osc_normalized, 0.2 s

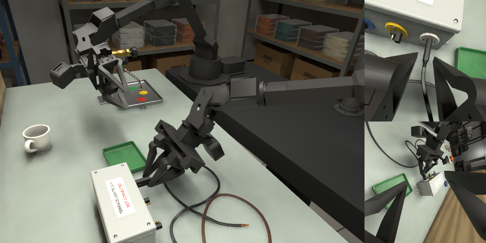R 516 -136 979, -20 87 -46, 10 48 87, 66. L 522 25 866, 64 -3 -77, -7 -100 -2, 28. Camera 681 414 1256, -43 -74 -52, -87 49 3

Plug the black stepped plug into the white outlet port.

[0.000, 0.000, 0.000, 0.000, 0.000, 0.000, -0.97, -0.010, 0.006, 0.000, 0.010, 0.007, 0.004, 0.16]
